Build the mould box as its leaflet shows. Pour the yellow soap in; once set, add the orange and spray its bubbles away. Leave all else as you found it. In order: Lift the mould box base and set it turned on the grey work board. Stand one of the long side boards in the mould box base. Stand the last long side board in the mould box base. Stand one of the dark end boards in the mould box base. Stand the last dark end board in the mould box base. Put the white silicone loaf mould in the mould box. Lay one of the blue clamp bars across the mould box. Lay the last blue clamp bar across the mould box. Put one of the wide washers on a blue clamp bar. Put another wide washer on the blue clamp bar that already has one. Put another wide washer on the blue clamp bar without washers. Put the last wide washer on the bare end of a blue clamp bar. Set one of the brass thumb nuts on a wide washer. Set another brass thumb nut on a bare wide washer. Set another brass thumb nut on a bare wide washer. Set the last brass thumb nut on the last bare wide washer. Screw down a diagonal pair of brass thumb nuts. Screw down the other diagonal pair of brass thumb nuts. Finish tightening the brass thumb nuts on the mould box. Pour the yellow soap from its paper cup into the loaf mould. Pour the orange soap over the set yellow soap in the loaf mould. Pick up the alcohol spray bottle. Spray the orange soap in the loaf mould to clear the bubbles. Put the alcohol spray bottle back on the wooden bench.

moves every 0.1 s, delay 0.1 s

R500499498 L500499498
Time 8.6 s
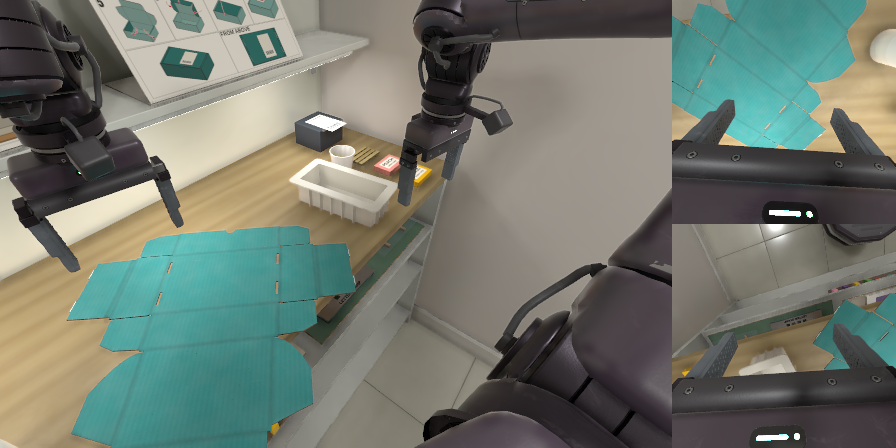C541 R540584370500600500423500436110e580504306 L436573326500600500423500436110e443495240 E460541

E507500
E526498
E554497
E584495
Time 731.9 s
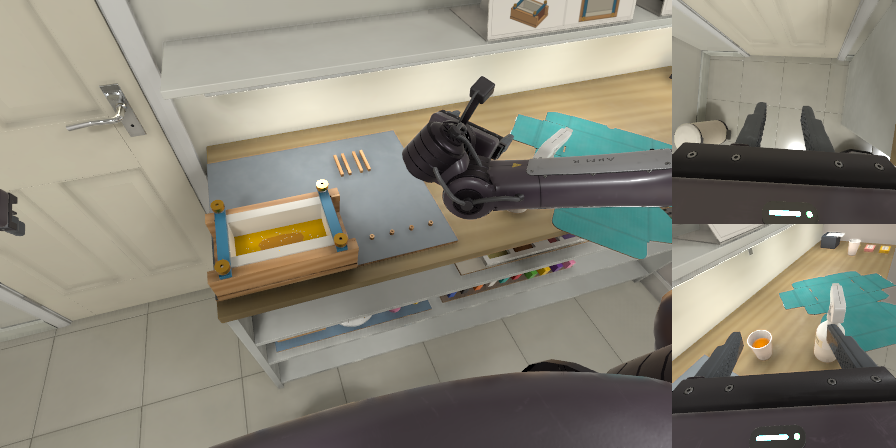C554 R569599379563534570575500433096e607555304 L374603322465587534592526528039e372535230 E484554

hold
hold
hold
hold
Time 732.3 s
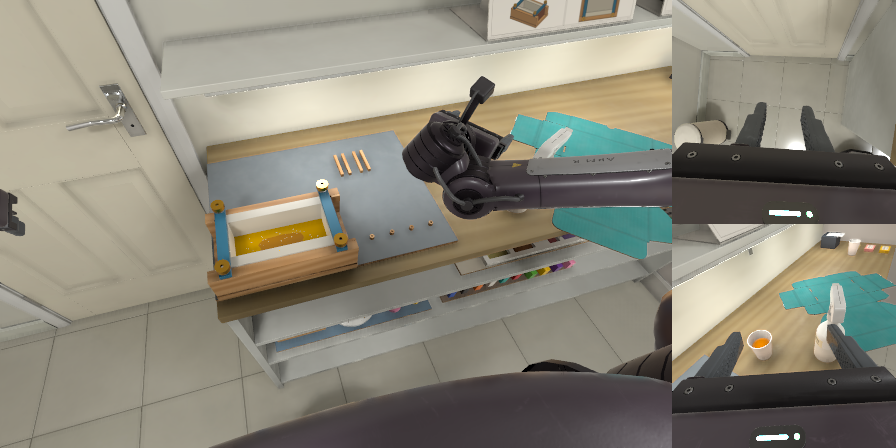C554 R569599379563534570575500433096e607555304 L374603322465587534592526528039e372535230 E484554

hold
hold
hold
hold
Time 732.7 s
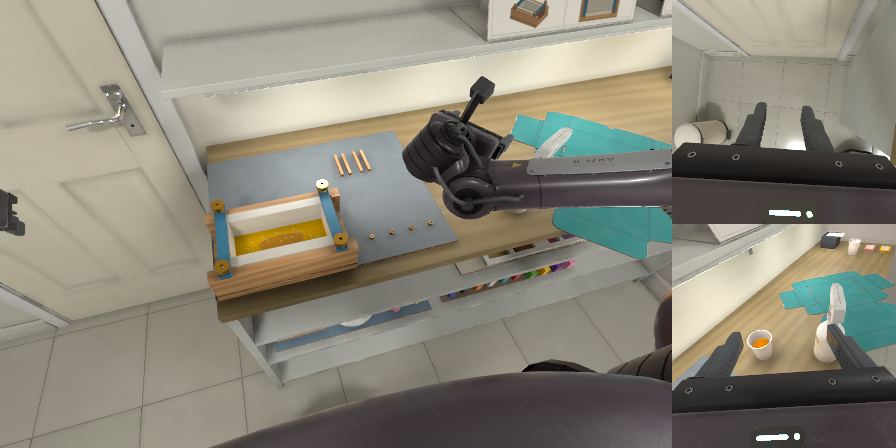C554 R569599379563534570575500433096e607555304 L374603322465587534592526528039e372535230 E484554

hold
hold
hold
hold
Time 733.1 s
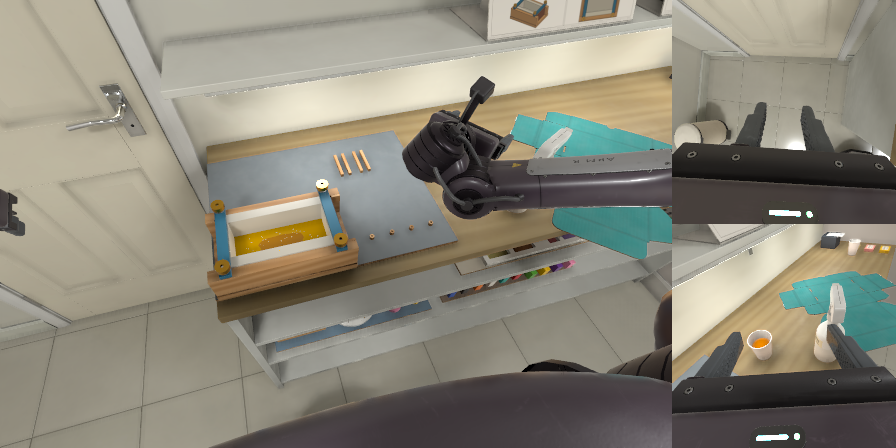C554 R569599379563534570575500433096e607555304 L374603322465587534592526528039e372535230 E484554

hold
hold
hold
hold
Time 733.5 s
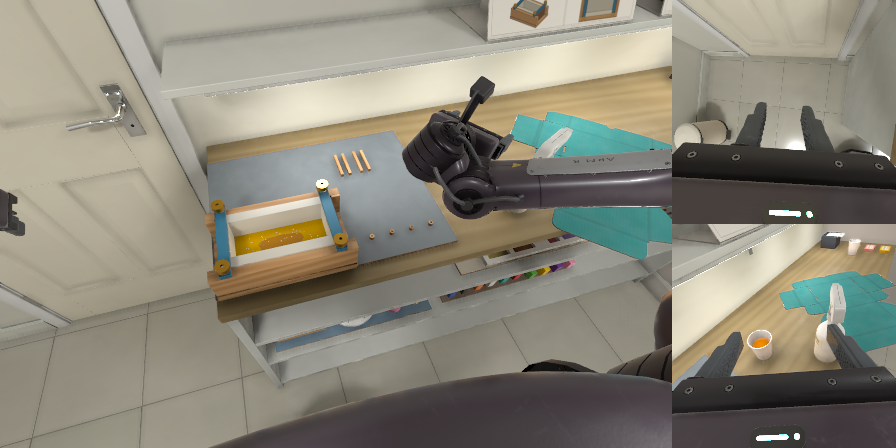C554 R569599379563534570575500433096e607555304 L374603322465587534592526528039e372535230 E484554

hold
hold
hold
hold
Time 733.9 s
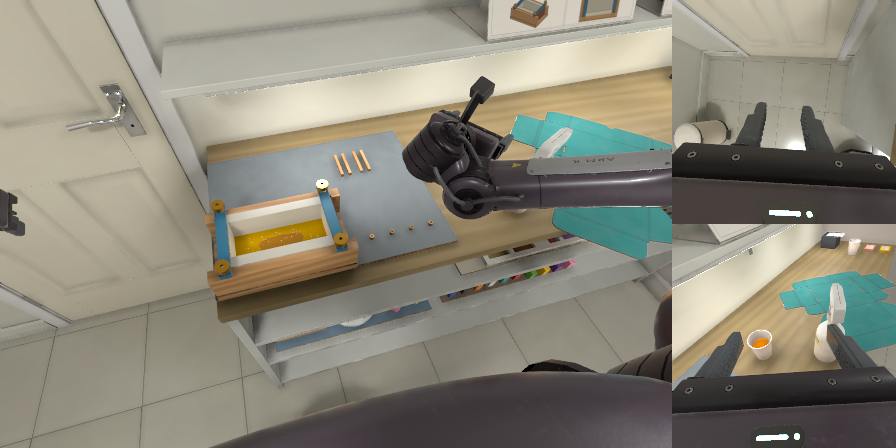C554 R569599379563534570575500433096e607555304 L374603322465587534592526528039e372535230 E484554

hold
hold
hold
hold
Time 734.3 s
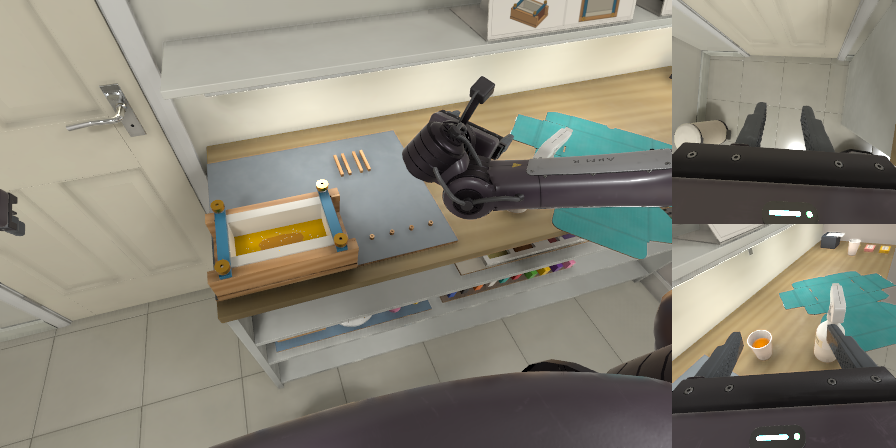C554 R569599379563534570575500433096e607555304 L374603322465587534592526528039e372535230 E484554

hold
hold
hold
hold
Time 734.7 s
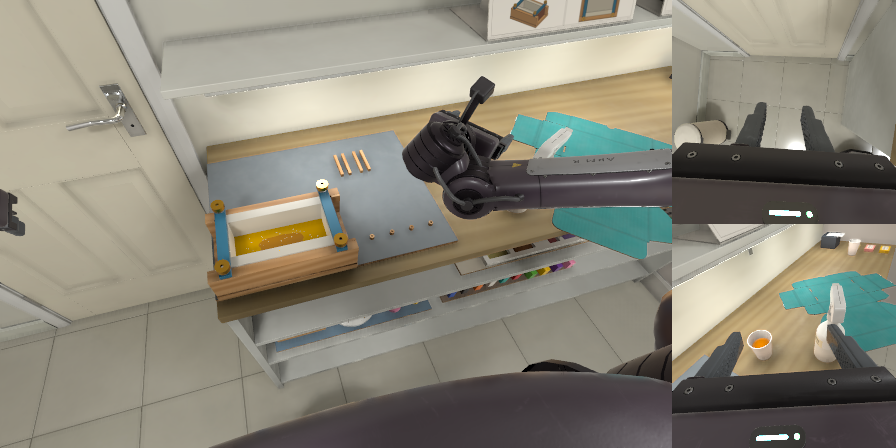C554 R569599379563534570575500433096e607555304 L374603322465587534592526528039e372535230 E484554

hold
hold
hold
hold
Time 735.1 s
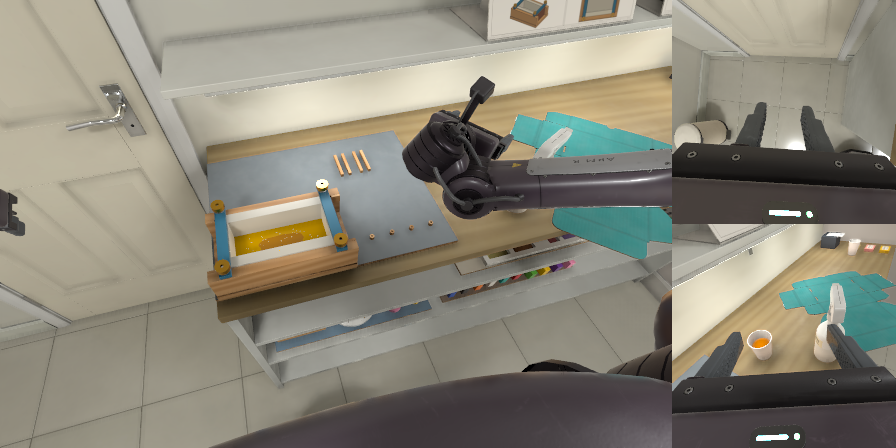C554 R569599379563534570575500433096e607555304 L374603322465587534592526528039e372535230 E484554

hold
hold
hold
hold
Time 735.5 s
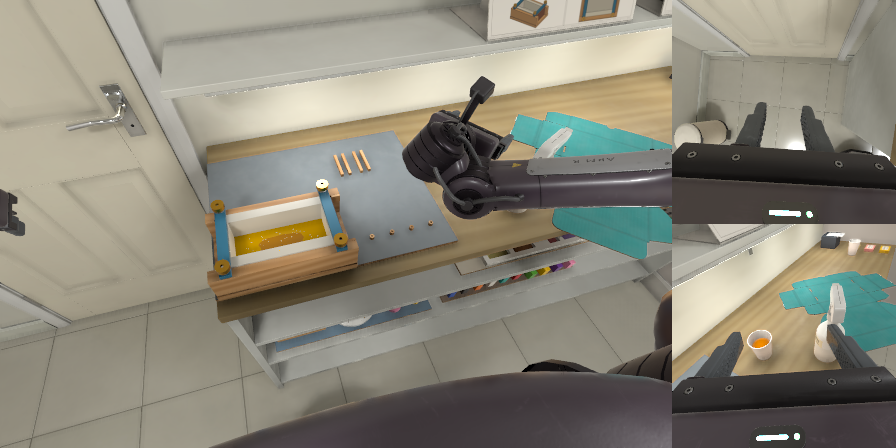C554 R569599379563534570575500433096e607555304 L374603322465587534592526528039e372535230 E484554

hold
hold
hold
hold
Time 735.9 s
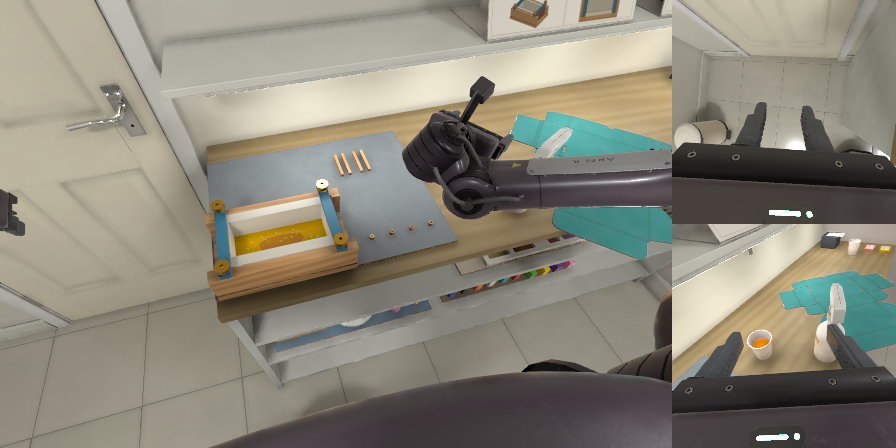C554 R569599379563534570575500433096e607555304 L374603322465587534592526528039e372535230 E484554

hold
hold
hold
hold
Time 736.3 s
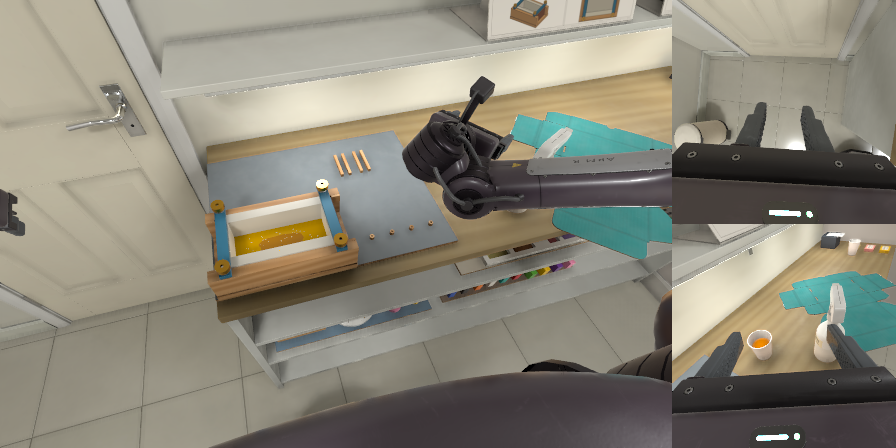C554 R569599379563534570575500433096e607555304 L374603322465587534592526528039e372535230 E484554

hold
hold
hold
hold
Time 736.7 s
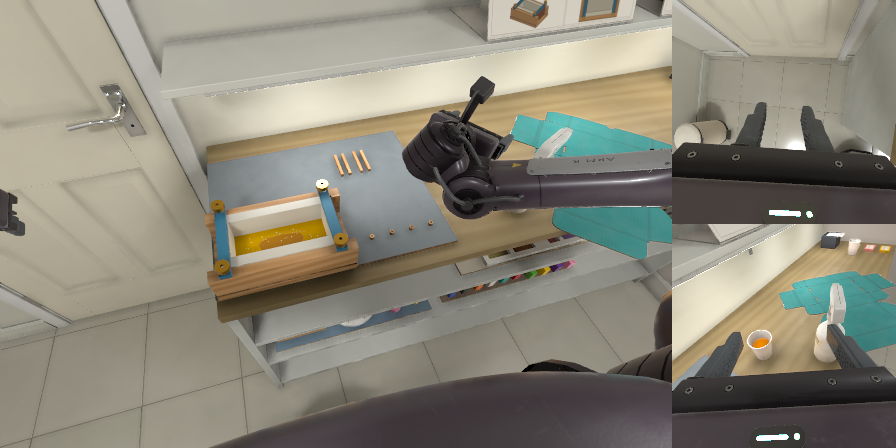C554 R569599379563534570575500433096e607555304 L374603322465587534592526528039e372535230 E484554

hold
hold
hold
hold
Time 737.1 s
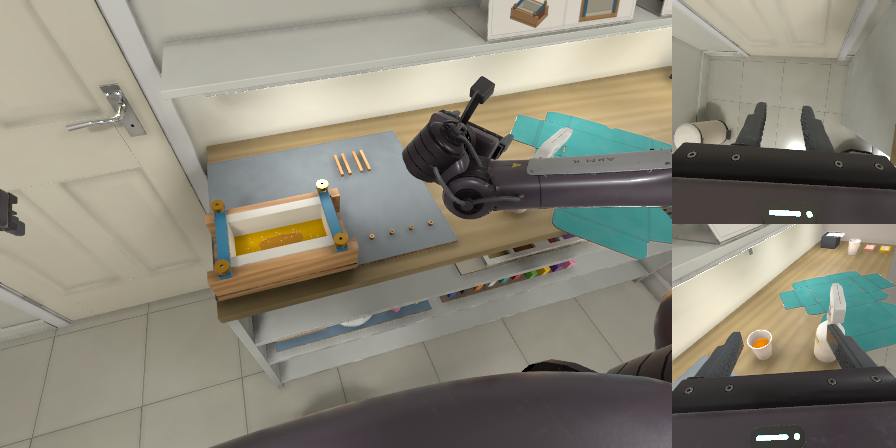C554 R569599379563534570575500433096e607555304 L374603322465587534592526528039e372535230 E484554

hold
hold
hold
hold
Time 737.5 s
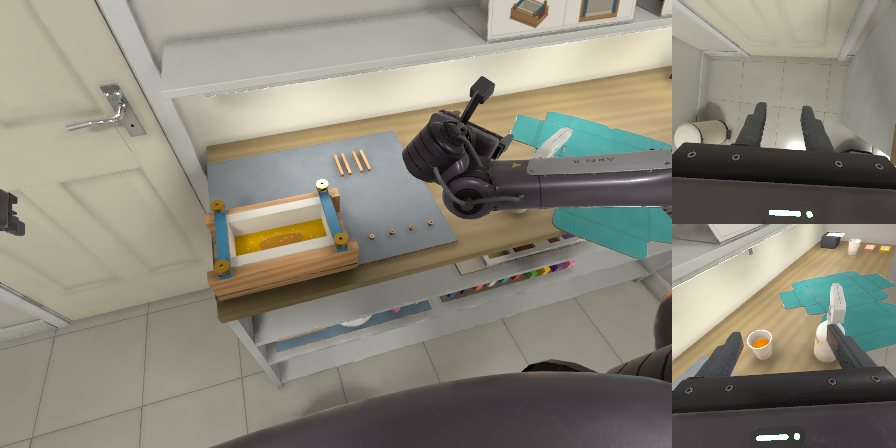C554 R569599379563534570575500433096e607555304 L374603322465587534592526528039e372535230 E484554

hold
hold
hold
hold
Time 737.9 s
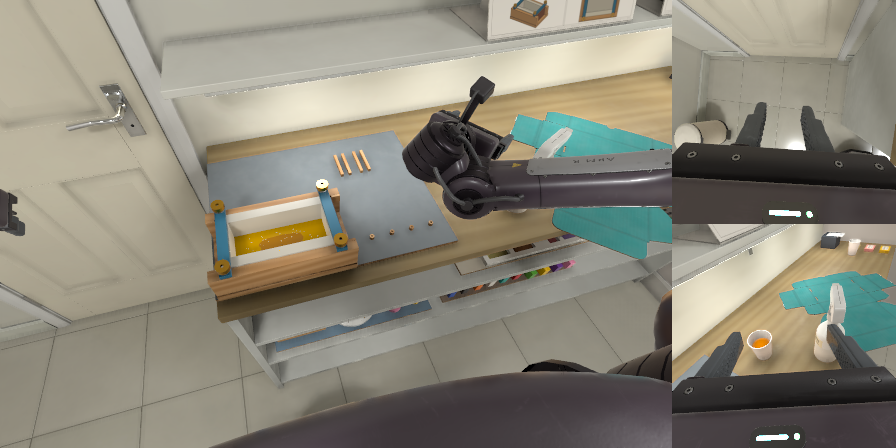C554 R569599379563534570575500433096e607555304 L374603322465587534592526528039e372535230 E484554

hold
hold
hold
hold
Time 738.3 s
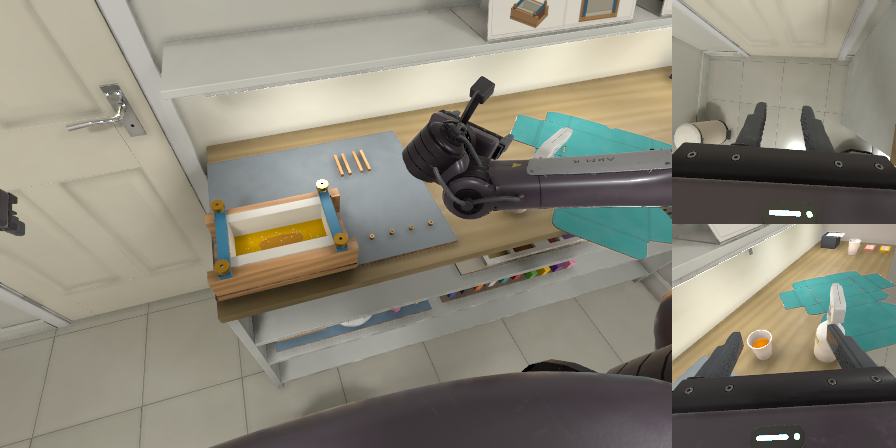C554 R569599379563534570575500433096e607555304 L374603322465587534592526528039e372535230 E484554

hold
hold
hold
hold
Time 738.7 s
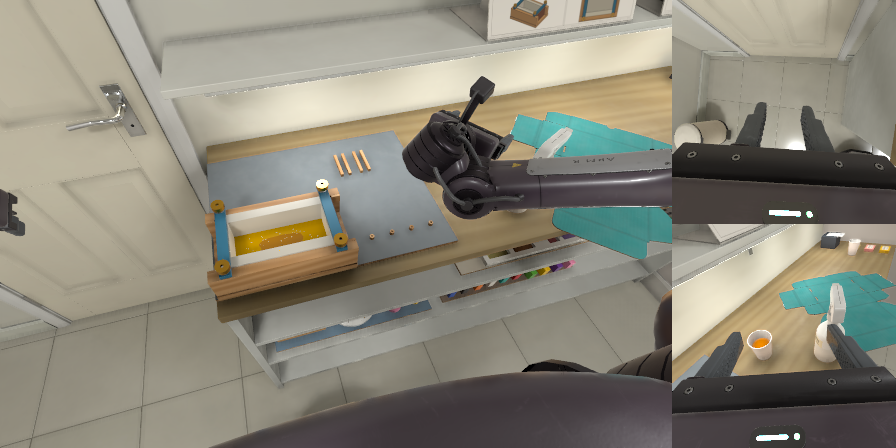C554 R569599379563534570575500433096e607555304 L374603322465587534592526528039e372535230 E484554

hold
hold
hold
hold
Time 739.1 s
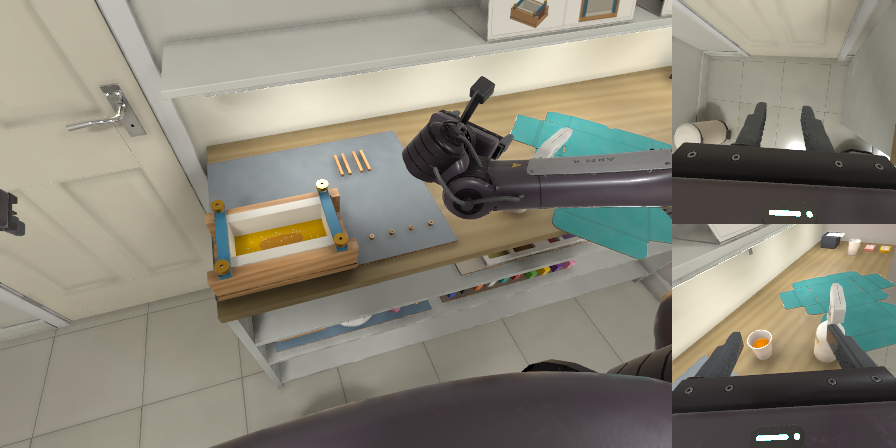C554 R569599379563534570575500433096e607555304 L374603322465587534592526528039e372535230 E484554

hold
hold
hold
hold
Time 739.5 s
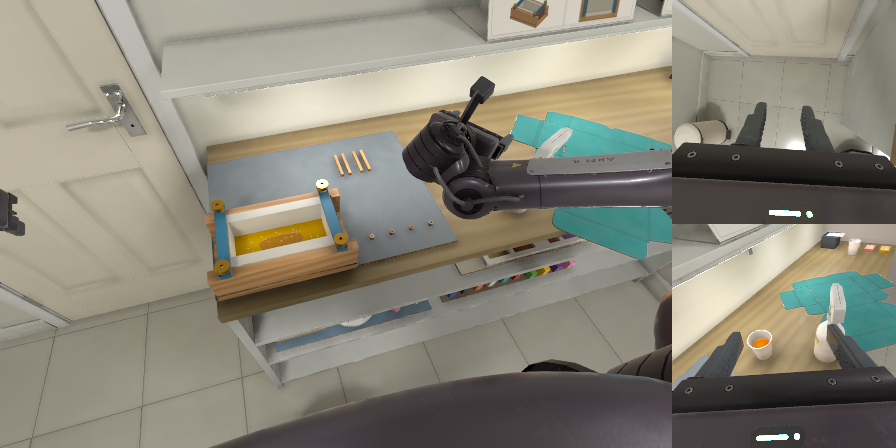C554 R569599379563534570575500433096e607555304 L374603322465587534592526528039e372535230 E484554

hold
hold
hold
hold
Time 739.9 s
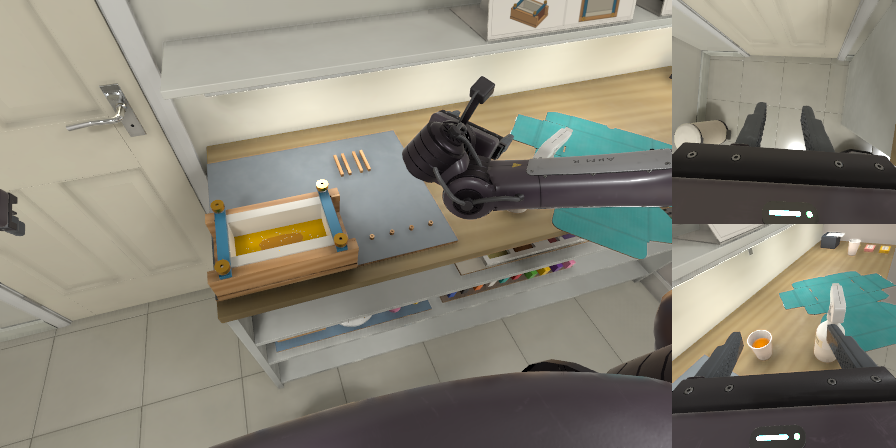C554 R569599379563534570575500433096e607555304 L374603322465587534592526528039e372535230 E484554

hold
hold
hold
hold
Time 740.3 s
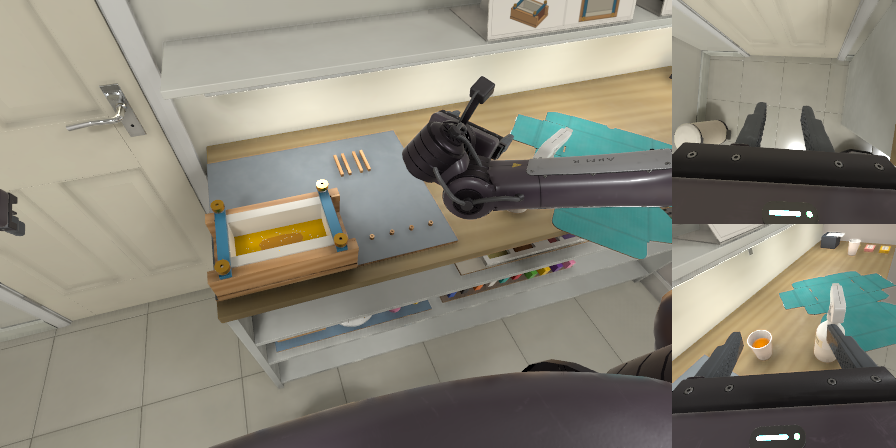C554 R569599379563534570575500433096e607555304 L374603322465587534592526528039e372535230 E484554

hold
hold
hold
hold
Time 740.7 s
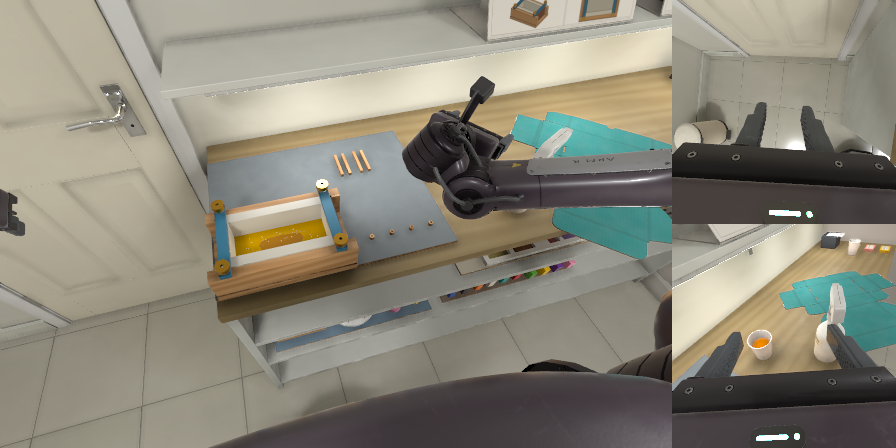C554 R569599379563534570575500433096e607555304 L374603322465587534592526528039e372535230 E484554

hold
hold
hold
hold
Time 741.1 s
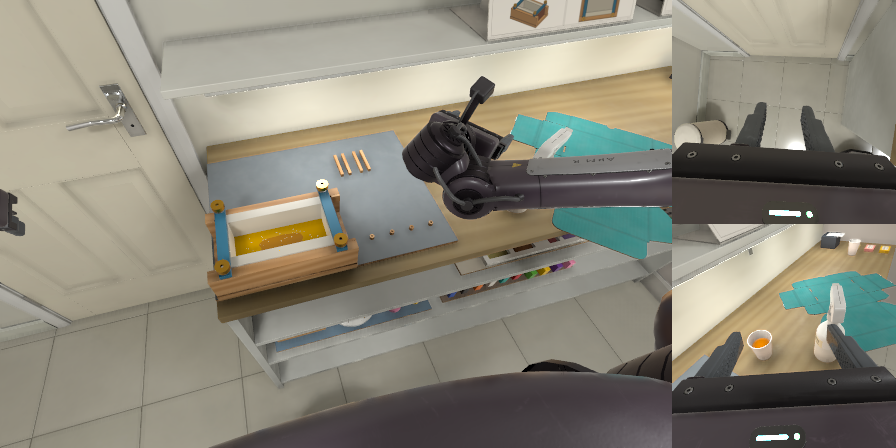C554 R569599379563534570575500433096e607555304 L374603322465587534592526528039e372535230 E484554

hold
hold
hold
hold
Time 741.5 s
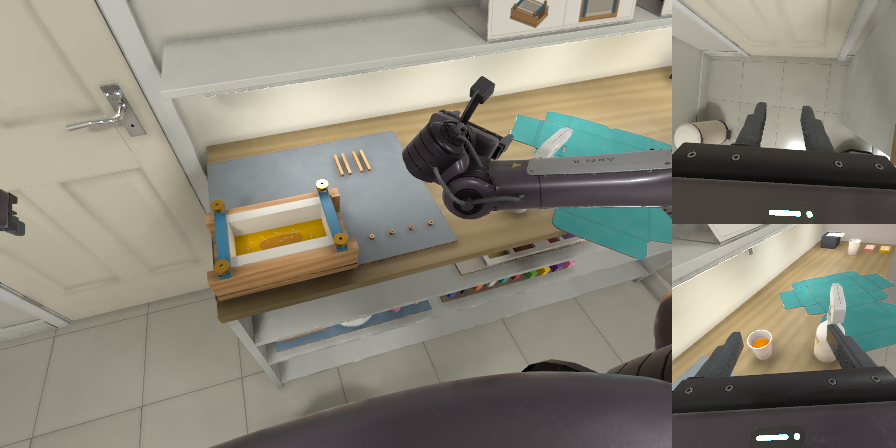C554 R569599379563534570575500433096e607555304 L374603322465587534592526528039e372535230 E484554

hold
hold
hold
hold
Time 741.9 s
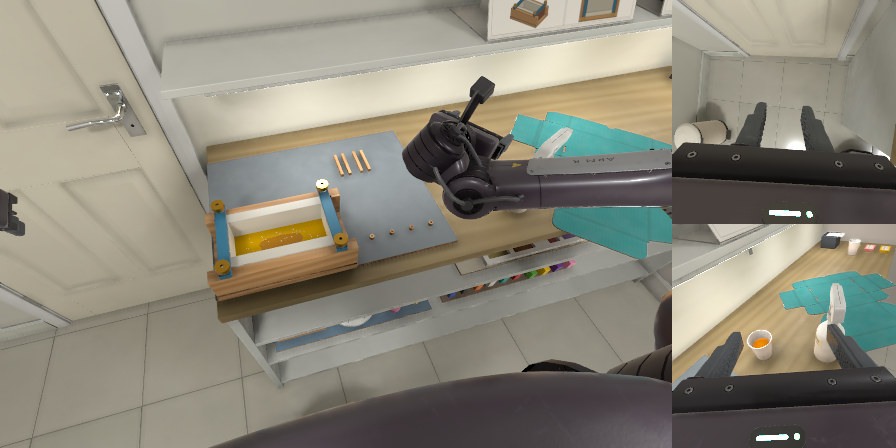C554 R569599379563534570575500433096e607555304 L374603322465587534592526528039e372535230 E484554

hold
hold
hold
hold
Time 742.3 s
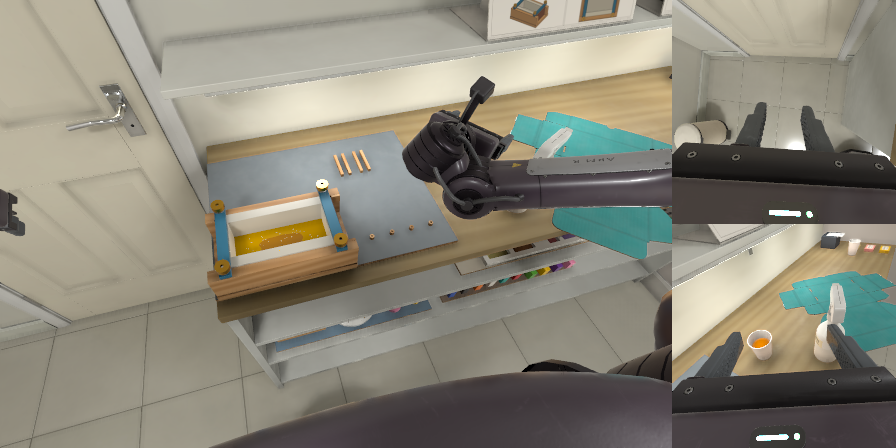C554 R569599379563534570575500433096e607555304 L374603322465587534592526528039e372535230 E484554

hold
hold
hold
hold
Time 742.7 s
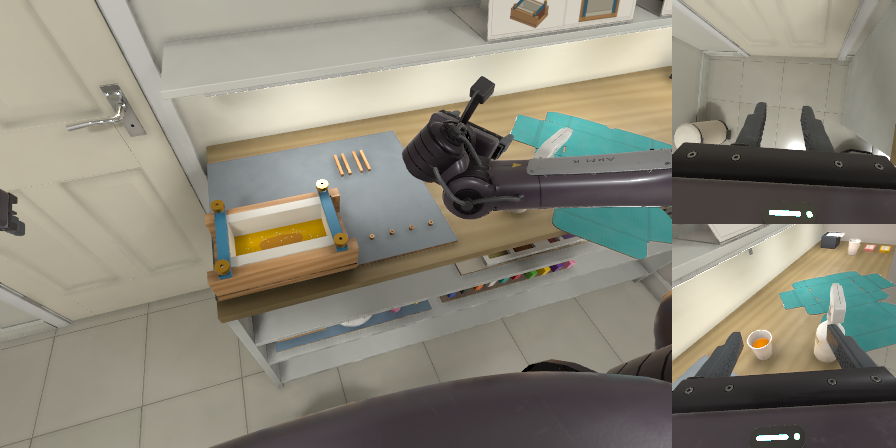C554 R569599379563534570575500433096e607555304 L374603322465587534592526528039e372535230 E484554

hold
hold
hold
hold
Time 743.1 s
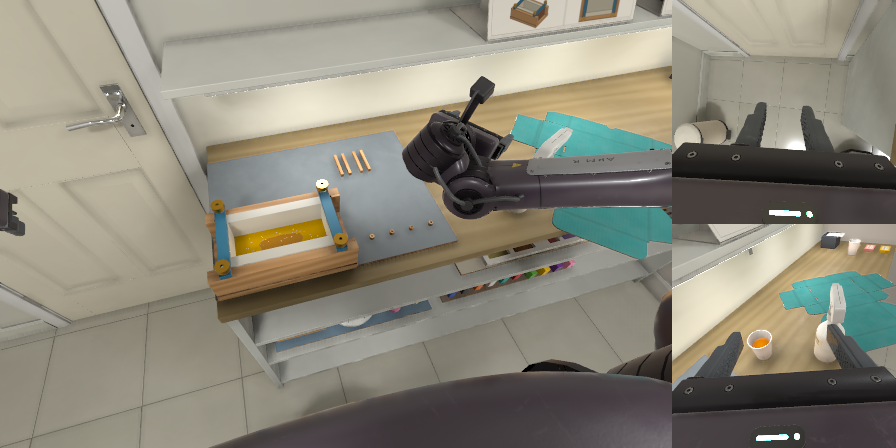C554 R569599379563534570575500433096e607555304 L374603322465587534592526528039e372535230 E484554

hold
hold
hold
hold
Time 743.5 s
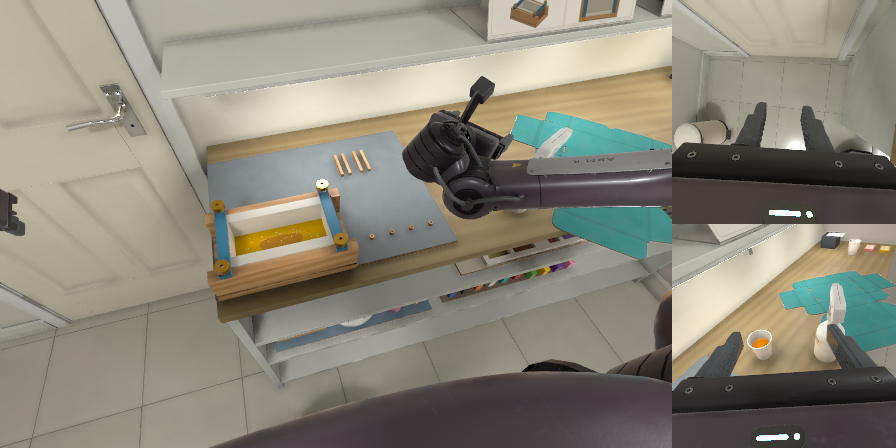C554 R569599379563534570575500433096e607555304 L374603322465587534592526528039e372535230 E484554

hold
hold
hold
hold
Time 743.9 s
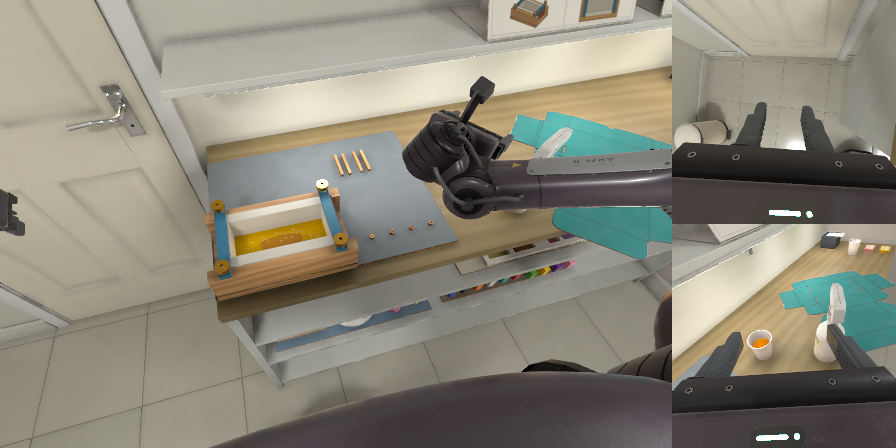C554 R569599379563534570575500433096e607555304 L374603322465587534592526528039e372535230 E484554

hold
hold
hold
hold
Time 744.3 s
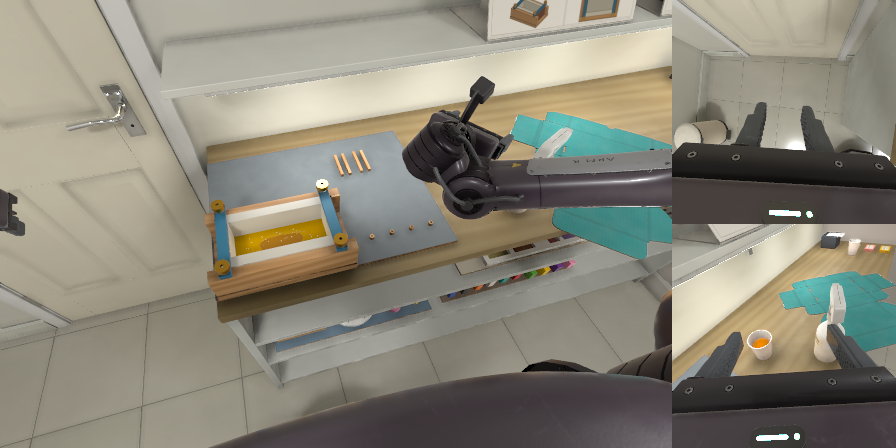C554 R569599379563534570575500433096e607555304 L374603322465587534592526528039e372535230 E484554

hold
hold
hold
hold
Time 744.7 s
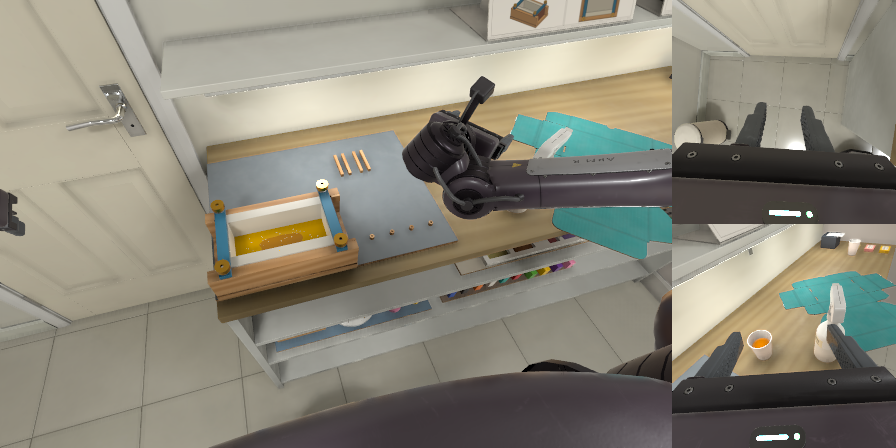C554 R569599379563534570575500433096e607555304 L374603322465587534592526528039e372535230 E484554

hold
hold
hold
hold
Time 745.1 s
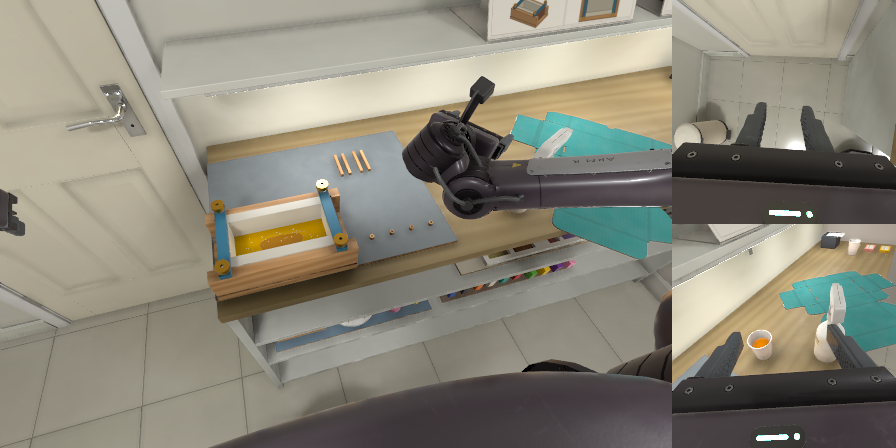C554 R569599379563534570575500433096e607555304 L374603322465587534592526528039e372535230 E484554

hold
hold
hold
hold
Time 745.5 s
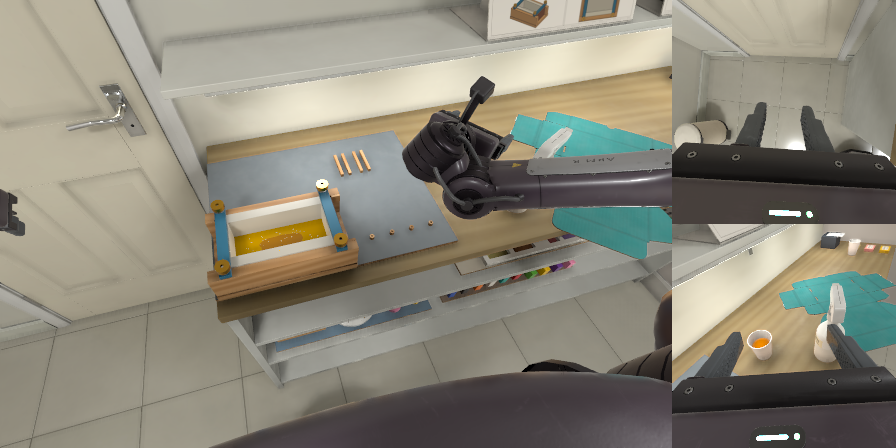C554 R569599379563534570575500433096e607555304 L374603322465587534592526528039e372535230 E484554

hold
hold
hold
hold
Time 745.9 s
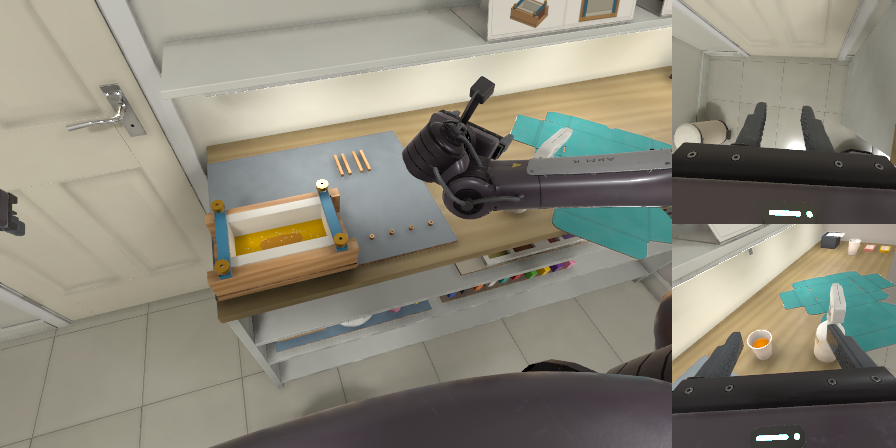C554 R569599379563534570575500433096e607555304 L374603322465587534592526528039e372535230 E484554

hold
hold
hold
hold
